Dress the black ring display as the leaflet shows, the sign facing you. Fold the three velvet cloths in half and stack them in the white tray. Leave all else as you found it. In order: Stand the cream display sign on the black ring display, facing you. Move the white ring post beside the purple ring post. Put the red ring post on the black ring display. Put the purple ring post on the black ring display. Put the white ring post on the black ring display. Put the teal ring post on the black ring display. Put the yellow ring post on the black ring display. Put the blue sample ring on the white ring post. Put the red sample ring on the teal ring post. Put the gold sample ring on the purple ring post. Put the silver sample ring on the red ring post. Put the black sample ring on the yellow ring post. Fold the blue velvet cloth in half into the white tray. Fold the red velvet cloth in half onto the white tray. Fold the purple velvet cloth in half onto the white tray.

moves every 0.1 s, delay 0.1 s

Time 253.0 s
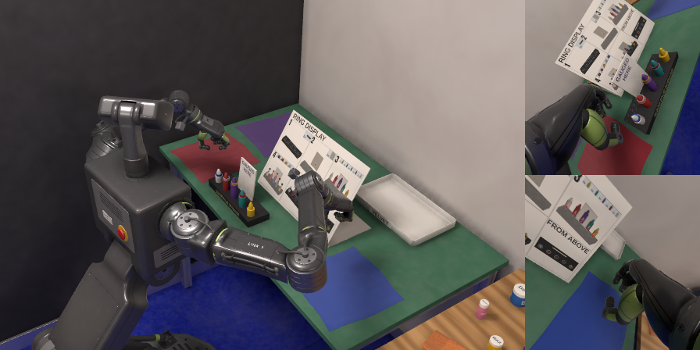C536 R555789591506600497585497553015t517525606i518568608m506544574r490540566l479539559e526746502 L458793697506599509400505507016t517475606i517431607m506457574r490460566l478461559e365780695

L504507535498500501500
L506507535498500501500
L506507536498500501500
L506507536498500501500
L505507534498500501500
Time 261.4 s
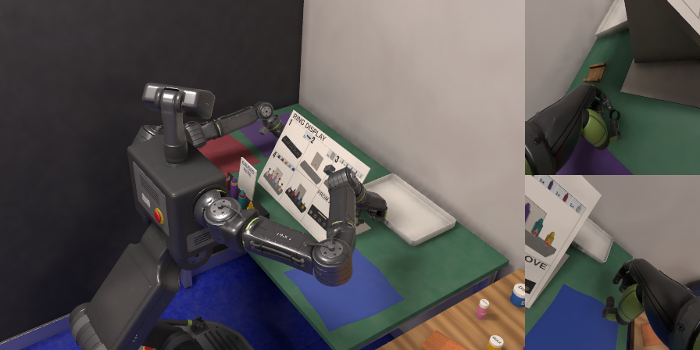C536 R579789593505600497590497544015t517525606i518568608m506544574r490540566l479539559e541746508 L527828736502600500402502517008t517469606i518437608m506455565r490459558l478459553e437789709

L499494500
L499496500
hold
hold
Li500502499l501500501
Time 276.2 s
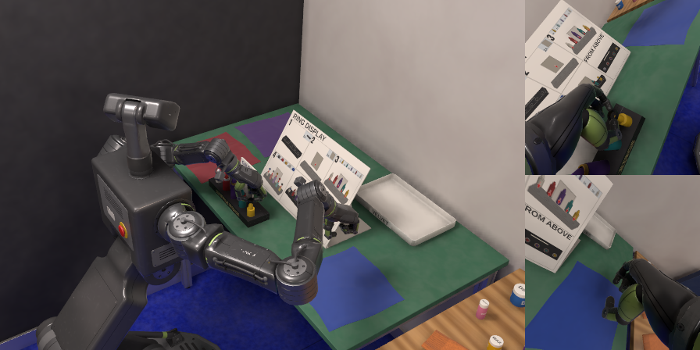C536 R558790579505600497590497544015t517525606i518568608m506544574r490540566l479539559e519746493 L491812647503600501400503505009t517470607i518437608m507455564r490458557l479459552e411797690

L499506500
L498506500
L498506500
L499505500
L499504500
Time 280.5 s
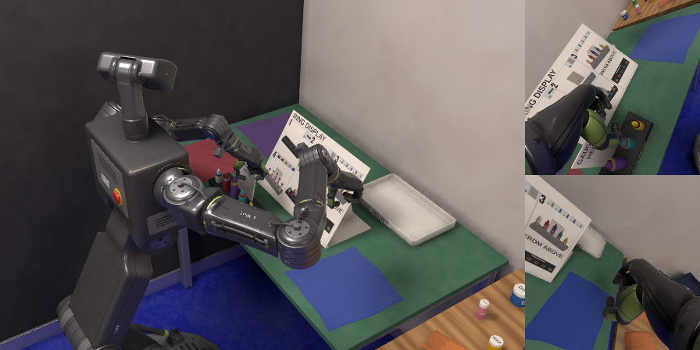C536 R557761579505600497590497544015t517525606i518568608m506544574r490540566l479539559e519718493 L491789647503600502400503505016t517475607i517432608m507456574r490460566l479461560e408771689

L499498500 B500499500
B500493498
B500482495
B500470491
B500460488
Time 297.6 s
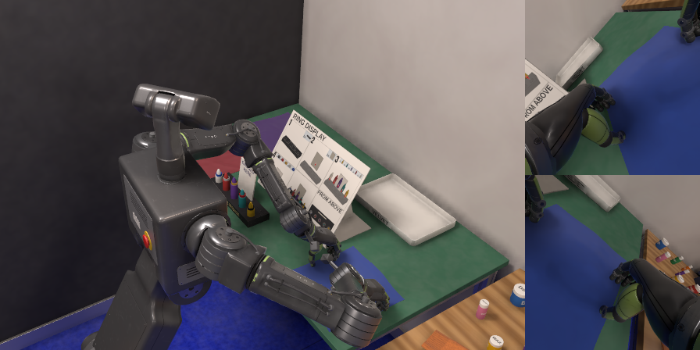C536 R574828545500600503585498553056t515511624i521582625m504582625r487583622l472585609e548744462 L549826594501600503409502459057t515489624i521418625m504418625r487417621l472415609e484742636

hold
R499500500 L499500501
R499501500 L499501500
R499502500 L499502500
R499502501 L498502500
R498502501 L498502500
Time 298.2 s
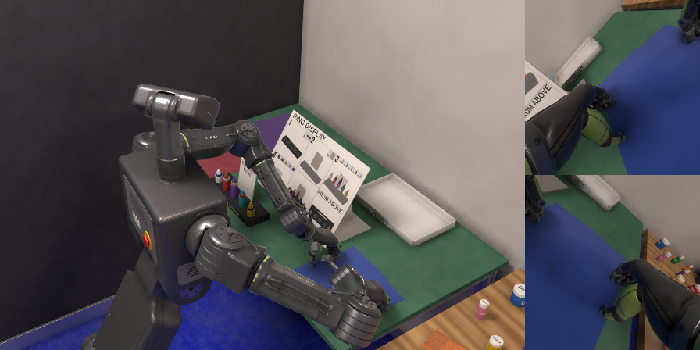C536 R574829545500600503585498553056t515511624i521582625m504582625r487583622l472585609e548744463 L549827594501600503409502459057t515489624i521418625m504418625r487417621l472415609e484743636

R498502500 L499502500
hold
hold
Rt500505500i500494500m500494500r500494500l500494500 Lt500494500i500505500m500506500r500505500l500507500
Ri500490500m500490500r500490500l500490500 Li500507500m500507500r500506500l500506500
Ri500495500m500495500r500495500l500495500 Lt501487499m500503499
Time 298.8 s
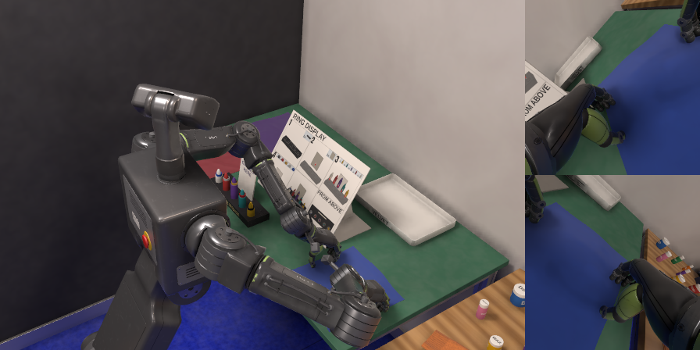C536 R574829545500600503585498553055t515511624i521581625m504582625r488582622l472583609e548745463 L549828594500600502409501459055t515489624i521419626m504419625r487418621l472417609e484743635

Ri500495500m500495500r500495500l500496500 Lt502473495i500511498m500505498r500504500l500503500
Rt500505500m500496500 Lt503464491i499516496m500508498r500504500l500503500
Rt500506500 Lt503470491i499516496m500509498r500506500l500505500
Rt501508500i500498500m500498500r500496500l500495500 Lt501486496i500512498m500508500r500507500l500507500
Rt502522497i500491498m500495498r500496500 Lt498524507i501490503m500498502r500501500l500501500
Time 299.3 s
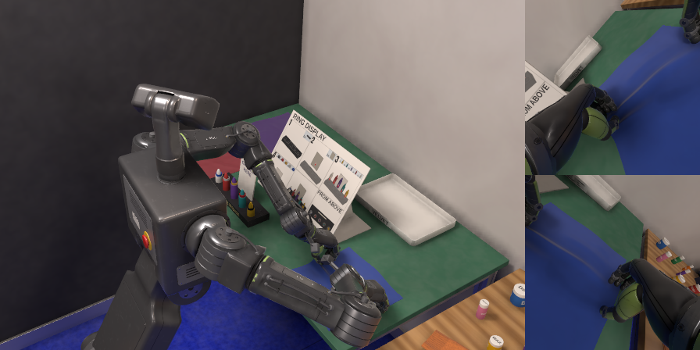C536 R574829545500600503585498553047t514511624i521572625m504575626r488573622l472575609e548745463 L549828594501600502409502459007t517455617i520437622m504430623r487427621l472424609e484744635

Rt503534492i499485496m500491497 Lt498527508i501488503m500495503r500498500
R499502500500500499500t503536491i499485496m500490498r500497500l500497500 Lt498522506m500494503
Rt502520494i500490498m500491499r500494500l500494500 Lt499510502i500493502m500495502
Rt500500501i500497500m500494500r500493500l500493500 Lt499508501i500495501m500495502
Rt499492504i500500501r500492500l501492500 Li500498501
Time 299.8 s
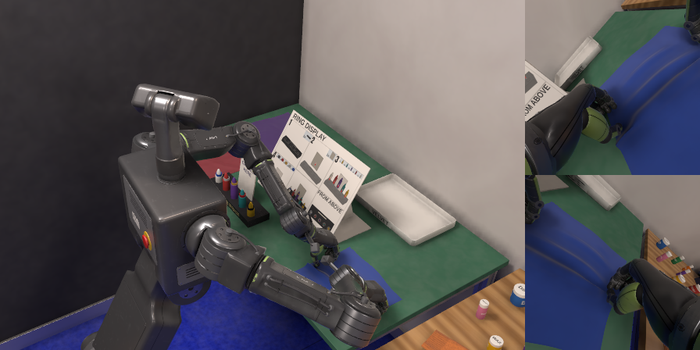C536 R574830545501600503585498553001t517545617i520556622m504565623r488567622l472569609e548745463 L549828594501600503409502459031t515474624i521428625m504429625r487427621l472426609e484744635

R498499500t499490505i500501502m500497501r500494500l501494500 L498499500t500507501m500495501
R499499500t499494503i500500502m500497501r500496500l500496500 L499499500t500506501
Rt500499501i500498500m500496500r500497500l500497500 Lt500505501
Rt500502500i500497500m500496500r500497500l500497500 Li500501499
Rl500497500 Lt500501500m500499500
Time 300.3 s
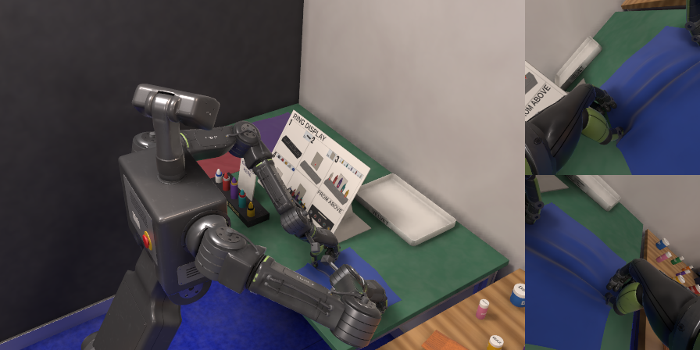C536 R575829545501600503585498553007t516537622i520556624m504562624r488558622l472559609e548745463 L549828594501600503409502459040t515481625i521426626m504425626r487427621l472426609e484743635

Rm500497500r500498500
Rt499499501i500499500m500497500r500497500l500498500 Lt501500500m501500500
R498500500t499498501m500497500l500498500 Lt500505500i500495500m500496500r500495500l500495500
R498496500t499496501i500502501m500499500r500501500l500501500 L498496500t501511499i500490500m500489499r500490500l500490500
R498492500499500500500t500492501i501509501m500504500r500508500l500507500 L498491499t501512499m500488499
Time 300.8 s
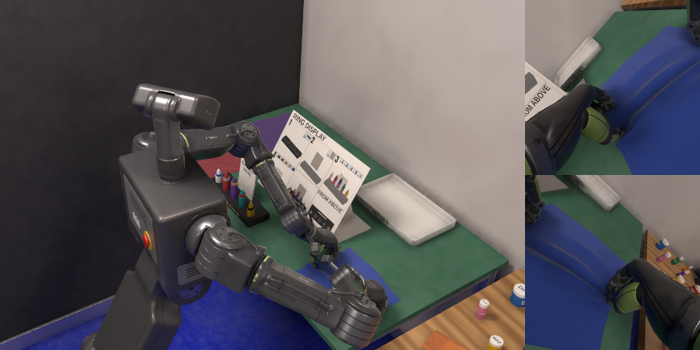C536 R575829545501600503585498553004t516537623i520554624m504560625r487553622l472555609e548745463 L549827594501600503409502459044t515483625i521425625m504423626r487424621l472423609e484743635

R499488500t500488501i501514501m500510500r500513500l500512500 L498488499500501499500t500507499m500494499
R500486500t500490501i500512500r500510499l499512500 L498488499t499500500m500501500
R500486501499500500500i500507500r500509500l501508500 L499488500t500497500m500504500
R500487501l501505500 L499488500500501500500
R499491500 L499491500
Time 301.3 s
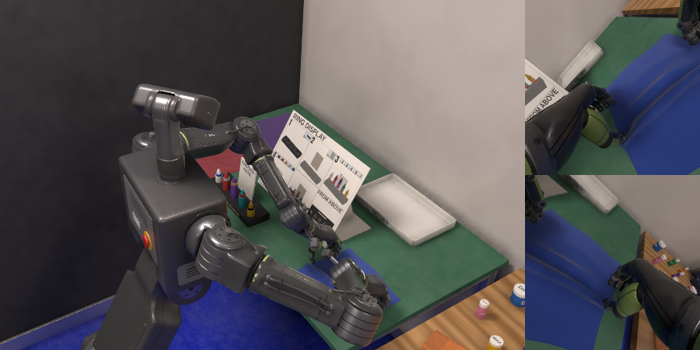C536 R575824545501600502585499553029t515525624i521569625m504569625r487568622l472570609e548742462 L549822593501600503408502460058t515490624i521418625m504417625r487418621l472416609e484741637

R499496500r500501500
hold
hold
Rt500496500i500505500m500505500r500505500l500505500 Lt500503500i500496500m500496500r500496500l500496500
Rt500484500i500517500m500515500r500515500l500516500 L498499500t500515500i500484500m500484500r500484500l501489498
Rt500472500i500527500m500526500r500525500l500522498 Lt500522500i500477499m500478500r500479500l500483494
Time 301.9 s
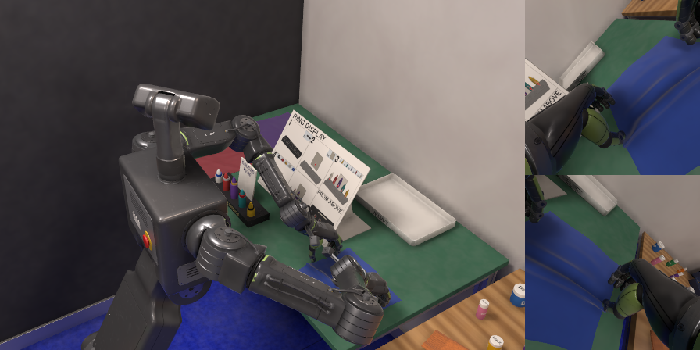C536 R575822545501600502585499553035t515522624i521572625m504572625r487573622l473575610e549741462 L549821593501600503408502461061t515491624i521415625m504415625r487415622l472413609e484740637

Rt500471500i500530499m500525502r500530500l500522495 Lt500518499m500482500
Rm500521500l500515494 Ll500492496
Rt500490498m500512499r500511499l500510495 Lr500496500l500498499
hold
Ll500499500
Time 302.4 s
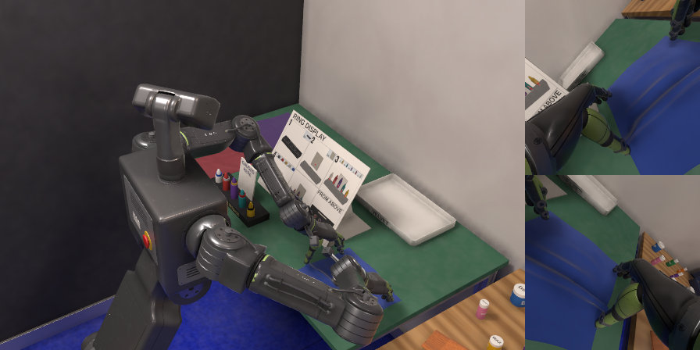C536 R575822545501600502585499553096t515490623i521606624m504605625r487606622l472603603e549741462 L549821593501600503408502461096t515512623i521394624m504394625r487394622l472397603e484740637

Ll500499500
Ll500499500
Ll500499500
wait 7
R500498501
hold
hold
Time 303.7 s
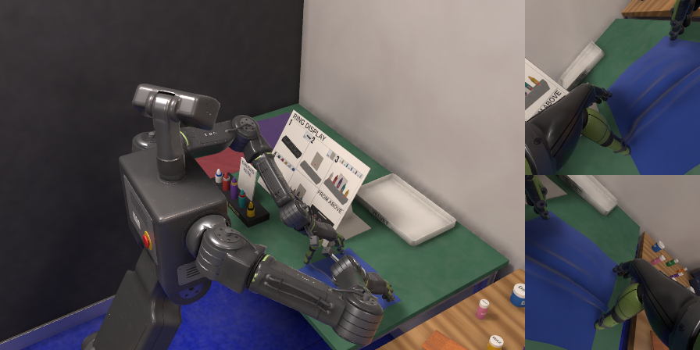C536 R575822545501600502585499553096t515488623i521606624m504606625r487606622l472604602e549741462 L549821593501600503408502461096t515512623i521394624m504394625r487393622l472397603e484740637

L498499500
hold
R500499501
hold
L498499500
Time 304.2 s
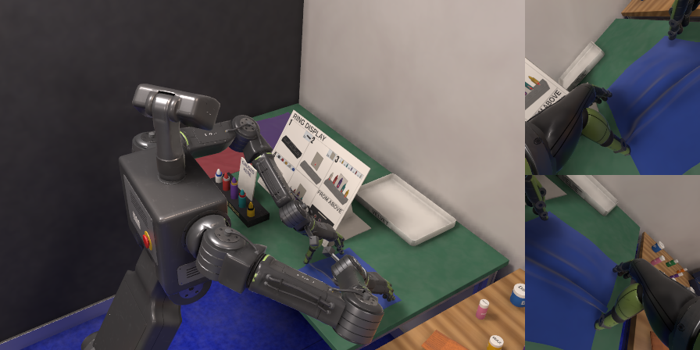C536 R575822545501600502585499553096t515488623i521606624m504606625r487606622l472604602e549741462 L549821593501600503408502461096t515512623i521394624m504394625r487393622l472397603e484740637

hold
hold
R500499501
hold
L498499500
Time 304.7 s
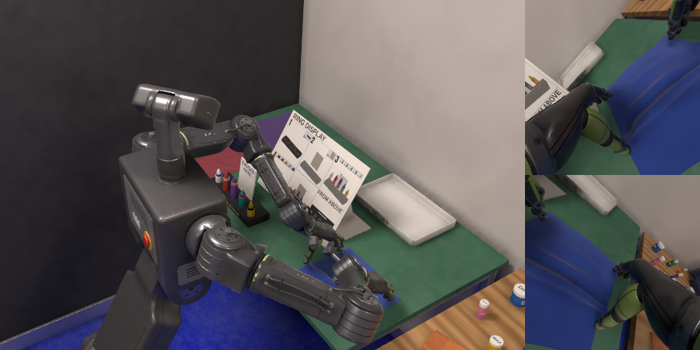C536 R576822546501600502585499553096t515488623i521606624m504606625r487606622l472604602e549741462 L548821592501600503408502461096t515512623i521394624m504394625r487393622l472397603e484740637

hold
R499498500
hold
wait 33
R499502501 L499502500
R499505500 L499505500
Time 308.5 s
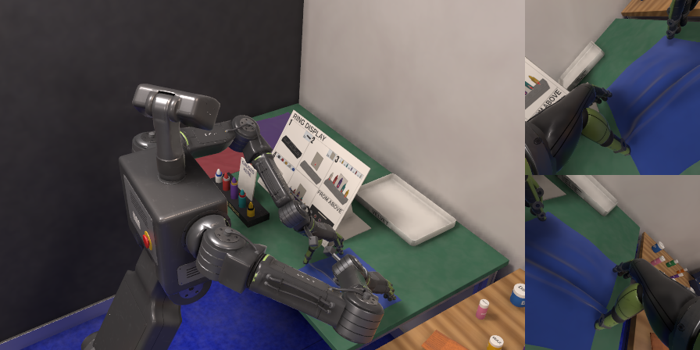C536 R576822546501600502585499553096t515488623i521606624m504606625r487606622l472604602e549741462 L548821592501600503408502461096t515512623i521394624m504394625r487393622l472397603e484740637

R498508500 L498508500e501505497
R498511500 L498510500e501505497
R498510501 L498510499e501506497
R498508500 L498508500e501506497
R498505500 L498506500e500504498
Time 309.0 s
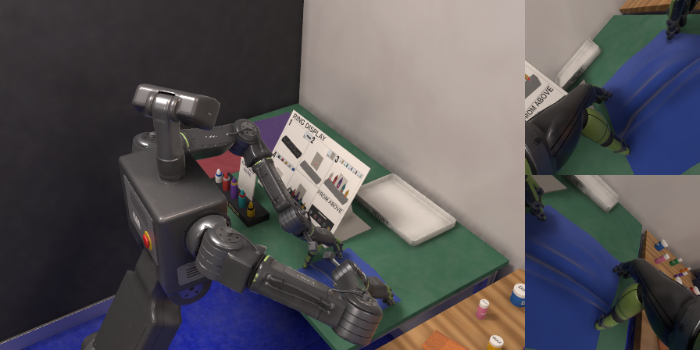C536 R576827546501600502585499553096t515488623i521606624m504606625r487606622l472604602e549744464 L548826592501600503408502461096t515512623i521394624m504394625r487393622l472397603e484742636

R499504500 L499504500
R499502501 L499503500
R499501500
R499500500
hold
Rm500501500
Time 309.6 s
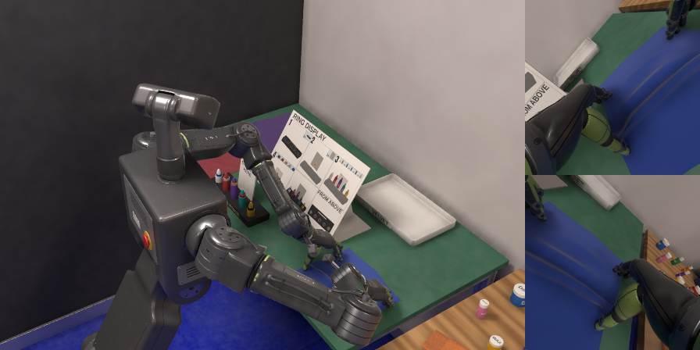C536 R576829546501600502585498553096t515488623i521606624m504606625r487606622l472604602e549745464 L548828592501600503408502461096t515512623i521394624m504394625r487393622l472397603e484744635

L499500501
Lt500501500
Rm501501500
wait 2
Rm500502500
Rt500509502i500491501m500495500r500495500l500497502 Lt500494501i500505501m500505500r500505500l500504502
hold
Rm500494500r500496500l500497502 Lt500493501i500508501m500505500r500505500l500504502
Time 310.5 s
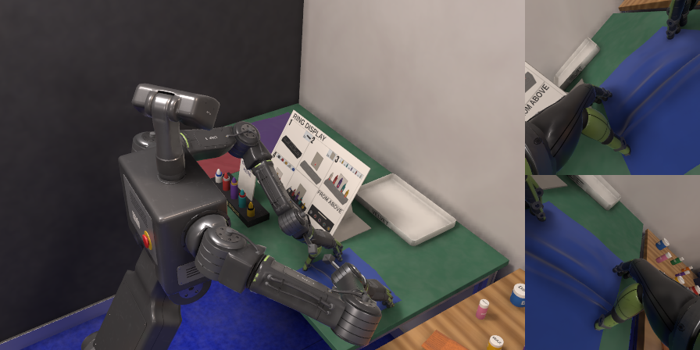C536 R576829546501600502585498553096t515489623i521603625m504606625r487605622l472604603e549745464 L548828592501600503408502461096t515512623i521395625m504395625r487395622l472399604e484744636

Rt500507501m500494500r500496500l500496502 Lt500494501m500505500r500505500
Rm500494501r500496500 Lm500506500r500505500
Rt500512502i500494501m500497501r500492500l500494503
Rt500521502i500489501m500495501r500493500l500495502
Rt501522502i499489501m500494500l500496502 L499500500
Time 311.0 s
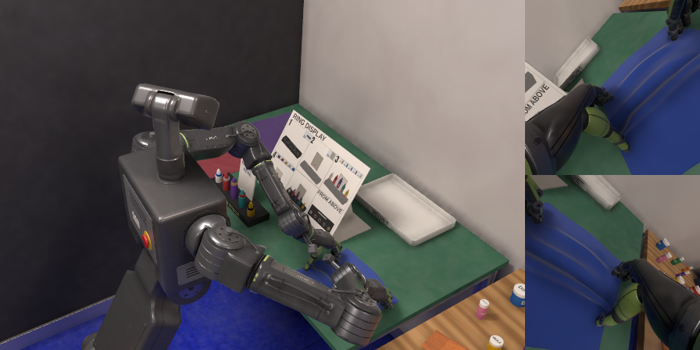C536 R576829546501600502585499553088t515494624i521595625m504600625r487597622l472597606e549745464 L548828592501600503408502461091t515508624i521403626m504402625r487403622l473404607e484744636

Rt501517501r500498500l500498501 L500500501500500499500r500501500l500499500
Rt501510500i500498500r500497500l500497501 L500500500t500489502i500505500m500504500r500507500l500504502
Rt501506500i500501499r500497500 Lt500482503i499510501m500507500
Rt500504500r500497500l500497501 Lr500505500l500504502
Rt500503500m500498500r500497500l500497501 Lt501489501i500503500r500503500l500503501
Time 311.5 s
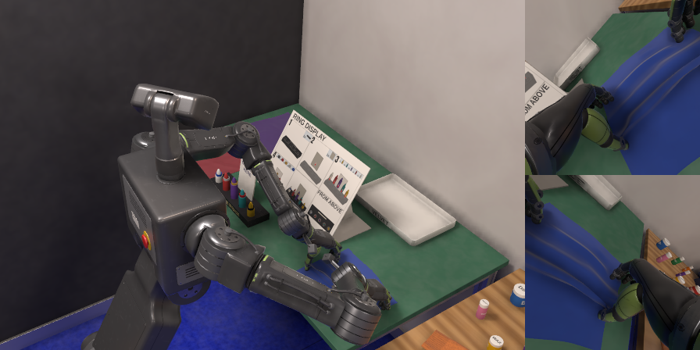C536 R575829545500600501585499553071t515504625i521585626m504595625r487590622l472591608e549745464 L548828592501600502408502461081t515503625i521409626m504407625r487409622l473407608e484744635

Rt500503500i500501500r500497500 Lt501495500i500499499
Rt500502500 L500501502t501498500i500498499m500499500r500502500
Rt500504500 Lt501495500i501500500m500501500r500502500l499500500
Rt501513500i500496500m500497500 Lt501485500i500505500m500503500r500502500l499500500
Rt501522499i500491500m500495500 L500501501t501476500i500510500m500506500r500502500
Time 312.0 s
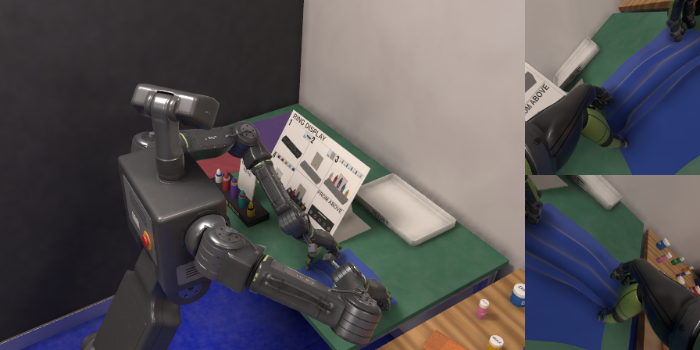C536 R576829546500600501585499553073t515502625i521586626m504593625r488586622l472588609e549745464 L548828592501600502408502461075t515501625i521411626m504410625r487412622l473413610e484744636

Rt501526498i500489499m500493500r500499500l500499500 Lt501475499i500510500m500507500r500502500l500500499
Rt502525498i500489499m500491500r500495500l500496500 Lt501476498i500509499m500507499r500505500l500502499
Rt502522496i500489498m500489499r500491500l500491500 Lt502478497i500509499m500508499r500508500l500505499
Rt501511498i500492499m500490499r500489500l500489500 Lt500503500i500496500m500501501r500502500l499498499
Rt500501500i500496500m500491500r500489500l500490500 Lt500507500l499497498
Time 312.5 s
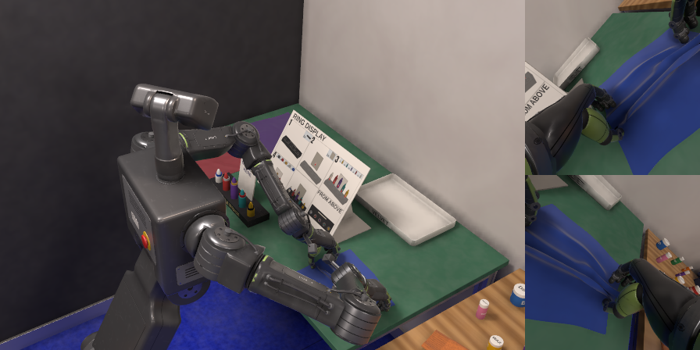C536 R576829546500600501585499553034t516528623i521571624m504584625r488581622l472583610e549745465 L548828592501600502408501461045t515482624i521425625m504420624r487418622l473418611e484744636

Rt499495502r500492500l500492500 Lt501508500
Rt499494502r500494500 Lt500507500
Rt499495501m500495500r500496500l500496500 Li500499500
Rm500495500r500497500 Lt500506500m499498500
Ri500500501r500498500l500498500 Lm499499500
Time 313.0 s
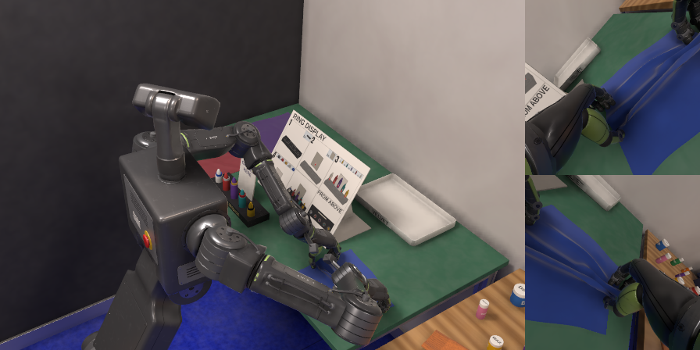C536 R576829546501600502585498553028t516529623i520567624m504577625r488568622l472571610e549745464 L549828592501600502408502461053t515487624i521419625m504419626r487418622l472416609e484744636

Rt500496501 Lt500507500
Rr500499500l500499500
Rr500499500l500499500 Lt500507500
Rr500499500l500499500 Lt500510500i500497500m500497500r500497500l500497500
Rt499490502i501506502m500503501r500506501l500505500 Lt500524499i500485500m500485500r500485500l500487497
Rt499475503i501523503m500517502r500519503l499519500 L496502500500500501500t501532496i500479500m500477500r500477500l500481493
Rt500464500i500535499m500526501r500535501l499530496 L496502499t501534491m500481499l500486494
